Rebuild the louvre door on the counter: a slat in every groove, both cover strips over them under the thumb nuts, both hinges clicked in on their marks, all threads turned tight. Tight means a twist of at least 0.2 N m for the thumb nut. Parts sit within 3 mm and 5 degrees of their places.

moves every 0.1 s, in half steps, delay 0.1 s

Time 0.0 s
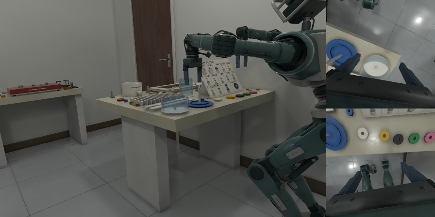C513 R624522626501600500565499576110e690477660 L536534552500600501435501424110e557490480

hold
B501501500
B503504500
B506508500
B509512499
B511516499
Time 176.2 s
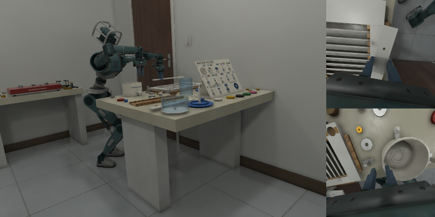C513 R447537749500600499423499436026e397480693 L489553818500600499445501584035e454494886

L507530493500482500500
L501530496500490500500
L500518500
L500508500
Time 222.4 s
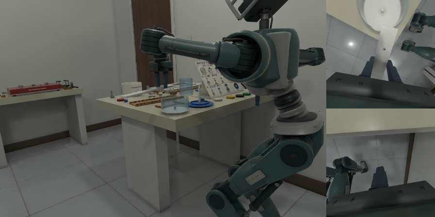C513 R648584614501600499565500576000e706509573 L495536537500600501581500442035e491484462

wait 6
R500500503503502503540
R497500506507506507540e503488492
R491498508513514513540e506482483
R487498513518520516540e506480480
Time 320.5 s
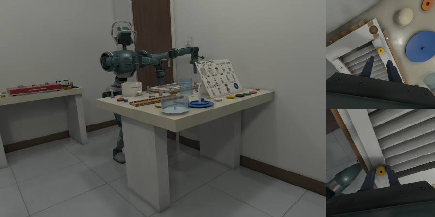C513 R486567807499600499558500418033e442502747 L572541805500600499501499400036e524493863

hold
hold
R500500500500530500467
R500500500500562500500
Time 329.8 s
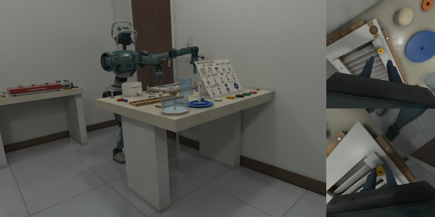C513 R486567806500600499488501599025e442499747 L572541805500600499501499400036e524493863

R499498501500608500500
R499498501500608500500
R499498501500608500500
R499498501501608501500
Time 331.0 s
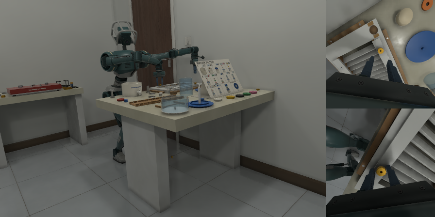C513 R486567807500600499600500506034e443496748 L572541805500600499501499400036e524493863

R500500500500392500500
R500500500500392500500
R500500500500394500500
R500500500500392500500
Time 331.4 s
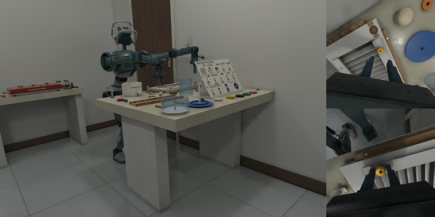C513 R486567806500600499575501566034e443497747 L572541805500600499501499400036e524493863

R500500500500392500500
R500500500500392500500
R500500500500392500500
R500500500500392500500
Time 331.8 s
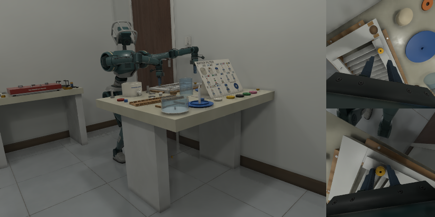C513 R486567807499600499507501600034e443499747 L572541805500600499501499400036e524493863

R500500500500392500500
R500500500500392500500
R500500500500392500500
R500500500501392501500
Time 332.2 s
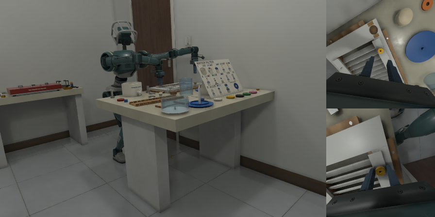C513 R486567806500600499435500576034e443499747 L572541805500600499501499400036e524493863

R500500500501392501500
R500500500501394499500
R500500500501394499500
R500500500500392500500
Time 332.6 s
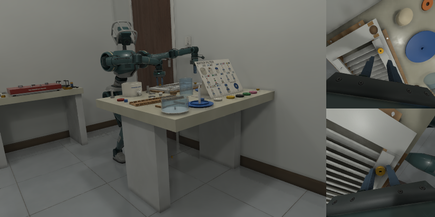C513 R486567806499600500400499509034e442500747 L572541805500600499501499400036e524493863

R500500500500392500500
R500500500500392500500
R500500500500392500500
R500500500500392500500
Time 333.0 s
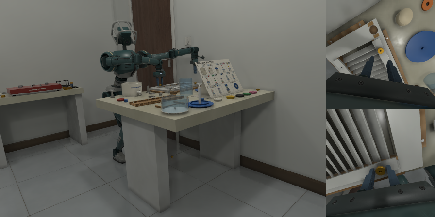C513 R486567806499600500422499437034e442501747 L572541805500600499501499400036e524493863

R500500500500392500500
R500500500500392500500
R500500500500392500500
R500500500500394500500
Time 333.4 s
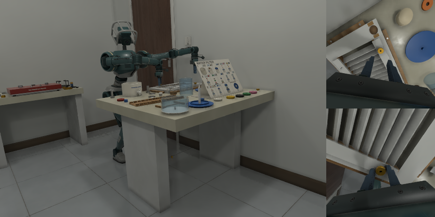C513 R486567806499600500489499401034e442501747 L572541805500600499501499400036e524493863

R500500500500406500500
R500500500500422500500
R500500500500452500500
hold
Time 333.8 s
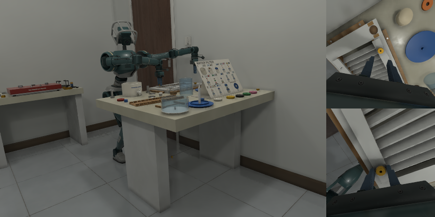C513 R486567806499600499554500416034e442502747 L572541805500600499501499400036e524493863

hold
hold
R500500500500530500467
R500500500500562500500
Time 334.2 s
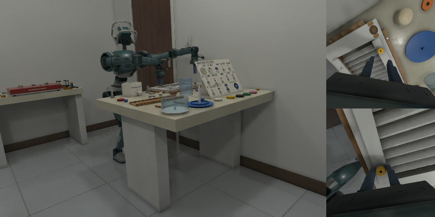C513 R486567806499600499560500420034e442502747 L572541805500600499501499400036e524493863

R500500500500588500500
R500500500500600500500
R500500500500606500500
R500500500500608500500
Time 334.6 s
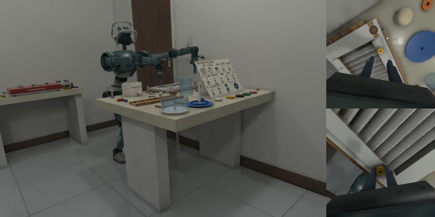C513 R486567806499600499508499400025e442502747 L572541805500600499501499400036e524493863

R500500500500608500500
R500500500500608500500
R500500500500608500500
R500500500500608500500
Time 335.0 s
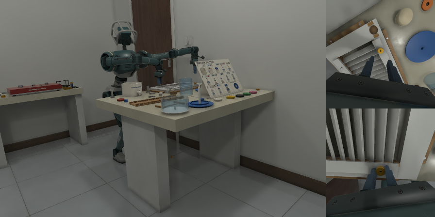C513 R486567806499600500436499423025e442501747 L572541805500600499501499400036e524493863

R500500500500608500500
R500500500500608500500
R500500500500608500500
R500500500500608500500
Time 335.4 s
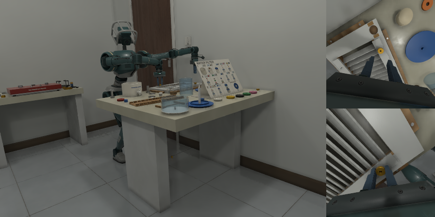C513 R486567806500600500401500490025e442500747 L572541805500600499501499400036e524493863

R499500501500608500500
R499500501500608500500
R499500501500608500500
R499500501501608501500
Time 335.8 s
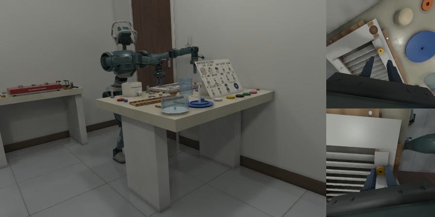C513 R486567806500600499428500570025e442500747 L572541805500600499501499400036e524493863

R499500501501608501500
R499500501501608501500
R499500501501608501500
R499500501501608501500
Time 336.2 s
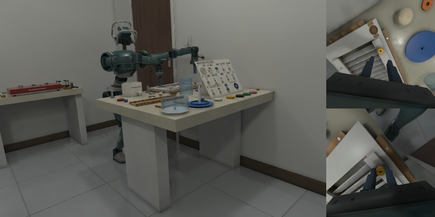C513 R486567806500600499488501599025e442499747 L572541805500600499501499400036e524493863

R499500501501608501500
R499500501501608501500
R499500501501608501500
R499500501500608500500
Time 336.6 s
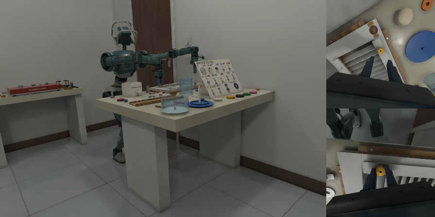C513 R486567806500600499561501579025e442498747 L572541805500600499501499400036e524493863

R499500501500608500500
R499500501500606500500
R499500501501594501500
R499498501501574501510
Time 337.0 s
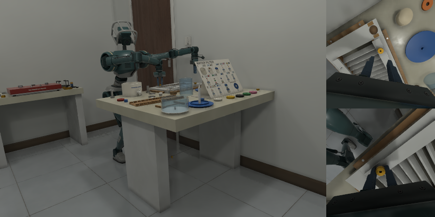C513 R486567806500600499599500515025e443497748 L572541805500600499501499400036e524493863

R499498501500518500508
R499498501500458500500
R501500499500418500500
R501502499500400500500
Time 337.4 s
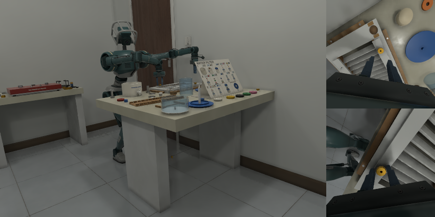C513 R486567807500600499600500498033e443496748 L572541805500600499501499400036e524493863

R501500499500394500500
R500500500500392500500
R500500500500392500500
R500500500500392500500
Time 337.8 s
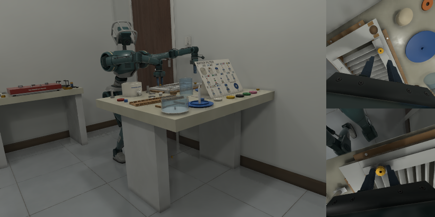C513 R486567806500600499575501566033e443498747 L572541805500600499501499400036e524493863

R500500500500392500500
R500500500500392500500
R500500500500392500500
R500500500500392500500
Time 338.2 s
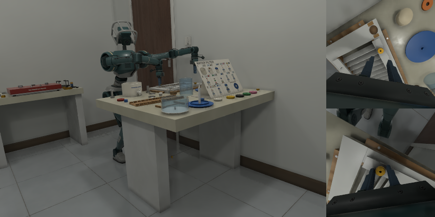C513 R486567807499600499507501600033e443499747 L572541805500600499501499400036e524493863

R500500500500392500500
R500500500500392500500
R500500500500394500500
R500500500500392500500
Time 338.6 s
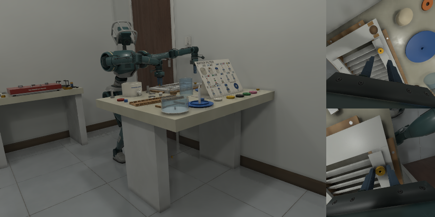C513 R486567806500600499435500576033e443500747 L572541805500600499501499400036e524493863

R500500500501392501500
R500500500501392501500
R500500500501394499500
R500500500501392499500
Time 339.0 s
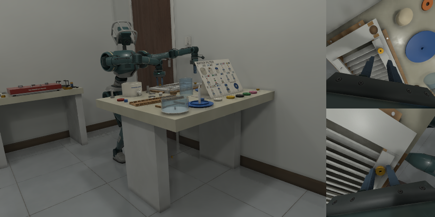C513 R486567807499600500400499509033e442500747 L572541805500600499501499400036e524493863

R500500500500392500500
R500500500500392500500
R500500500500392500500
R500500500500392500500
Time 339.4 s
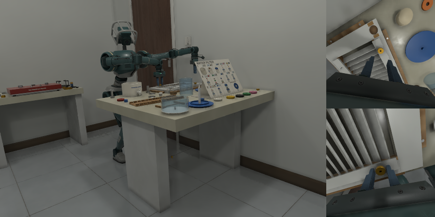C513 R486567807499600500429500429033e442501747 L572541805500600499501499400036e524493863

R500500500500392500500
R500500500500392500500
R500500500500394500500
R500500500500394500500
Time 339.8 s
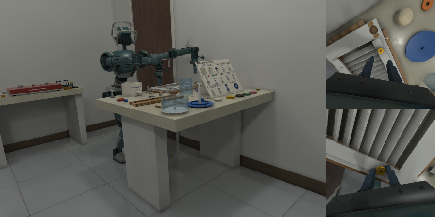C513 R486567807499600500489500401033e442502747 L572541805500600499501499400036e524493863

R500500500500404500500
R500500500501422499500
R500500500501454499500
hold
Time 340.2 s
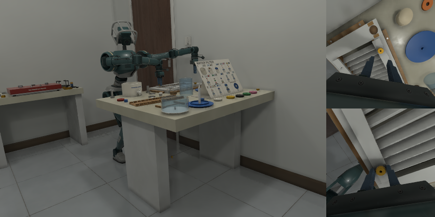C513 R486567807499600500554500416033e442502747 L572541805500600499501499400036e524493863

hold
hold
R500500500499532501467
R500500500499564501500
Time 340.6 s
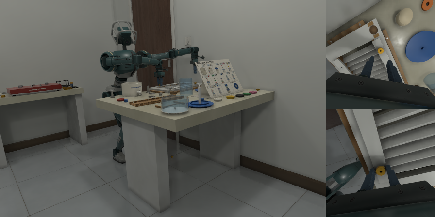C513 R486567807500600500560500420033e442502746 L572541805500600499501499400036e524493863

R500500500500588500500
R500500500500602500500
R500500500500610500500
R500500500500610500500
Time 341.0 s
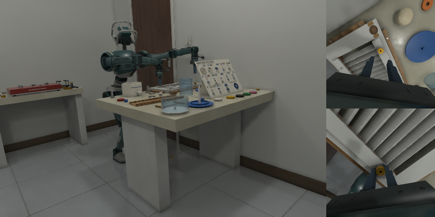C513 R486567806499600500507500400025e442502747 L572541805500600499501499400036e524493863

R500500500500610500500
R500500500500612500500
R500500500500612500500
R500500500500612500500
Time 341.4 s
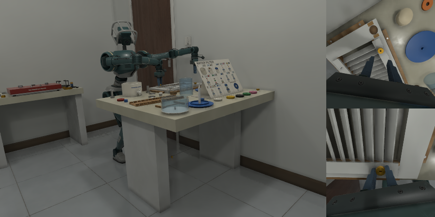C513 R486567806500600500434500425025e442501747 L572541805500600499501499400036e524493863

R500500500500610500500
R500500500500610500500
R500500500500610500500
R500500500500612500500
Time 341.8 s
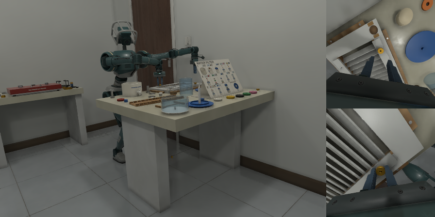C513 R486567806500600500400500495025e442501747 L572541805500600499501499400036e524493863

R500500500501612501500
R499500501501610501500
R499500501501610501500
R499500501501610501500
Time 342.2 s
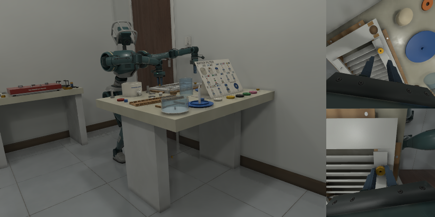C513 R486567806500600500427500568025e442500747 L572541805500600499501499400036e524493863

R499500501501610501500
R499500501501610501500
R499500501501612501500
R499500501501610501500
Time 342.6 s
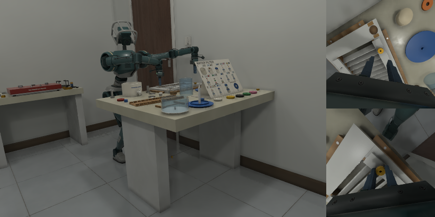C513 R486567806500600499497501600025e442499747 L572541805500600499501499400036e524493863

R499500501501596501500
R499500501501582501500
R499500501500564500500
R499500501500550500500
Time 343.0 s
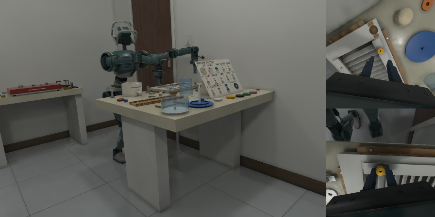C513 R486567806500600499562501578025e443498747 L572541805500600499501499400036e524493863

R499500501500544500500
R499500501500542500500
R499498501501540501500
R499498501501540501500
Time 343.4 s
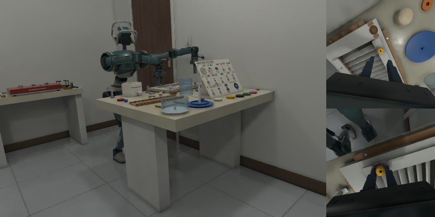C513 R486567806500600499585501553025e443498747 L572541805500600499501499400036e524493863

R499498501500532500500
R500500500500496500500
hold
hold
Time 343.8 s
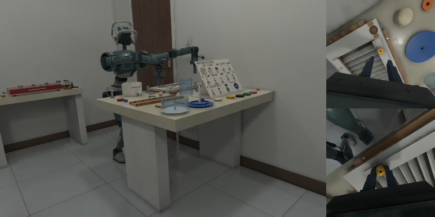C513 R486567806500600499592501539025e443497748 L572541805500600499501499400036e524493863

hold
hold
R500500500500514500500
R500500500500528500500
R500500500500526500500
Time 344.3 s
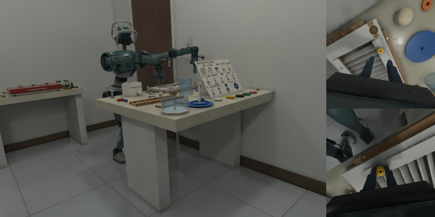C513 R486567806499600500592501540025e443497747 L572541805500600499501499400036e524493863

hold
hold
R500500500500502500511
hold
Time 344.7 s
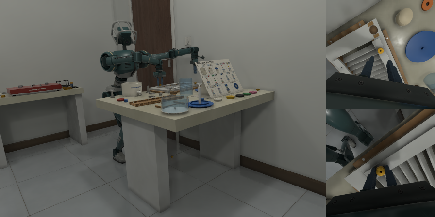C513 R486567806499600500595501530025e443497747 L572541805500600499501499400036e524493863

hold
R500500500500502500500
hold
hold
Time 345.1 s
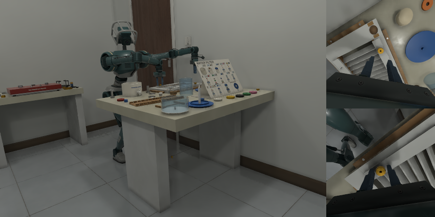C513 R486567806499600500596501529036e443497747 L572541805500600499501499400036e524493863

R500486500 L487500498500500500512
R499470496500502500500 L472498497
R495456474501512499500 L446494497
R489452452506524497512 L424492493
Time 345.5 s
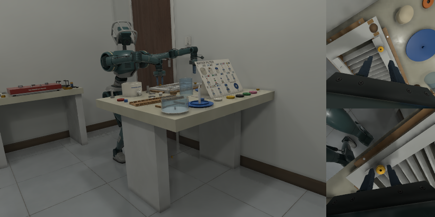C513 R486564806499600500596501528036e442496747 L569541804500600499501499400048e524493865

R484458426509536497500 L405492492
R478468409510546496500 L400492492
R479472401510550496500 L397492492e495492530
R479470398511550497500 L397492492e496490521
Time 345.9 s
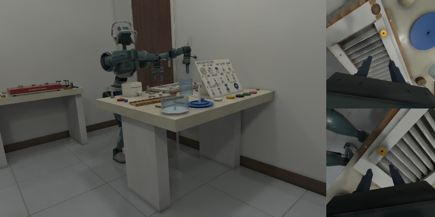C513 R483555792503600505600497504048e434491733 L551539803500600499501499400048e523492873

R479472401511550497500 L397492492e497492511
R479472401510550496500 L398492490e499496507
R479470401510550496500 L398492490e499490499
R480472399510550496500 L401492490500498500500
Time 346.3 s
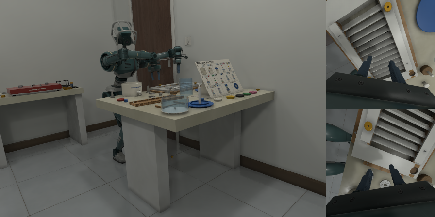C513 R478549771509599511595495468048e417489716 L530538801500600499501499400048e522491876

R479472398510550496500 L415494493
R479472398511550497500 L434494495
R477472399511548497500 L452498497500500503500
R480472402510548496500 L469498497
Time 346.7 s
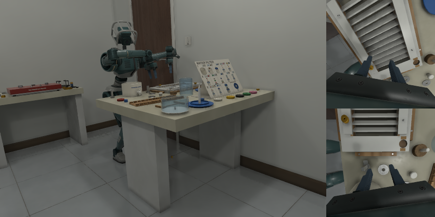C513 R473543750516598514576497436048e399489706 L512536800501600499502499400048e522489875

R481476412509542494500 L484498498
R485480428507536496500 L494498500
R489486449504526499500
R493490467503516500500 L500500500
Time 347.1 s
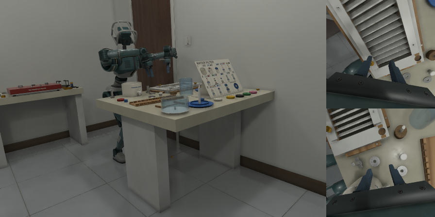C513 R469538732524596514553500415048e385489702 L507536800500600499502499400048e522489874

R497496483
R500498492500504500500
R500500497500502500500
hold
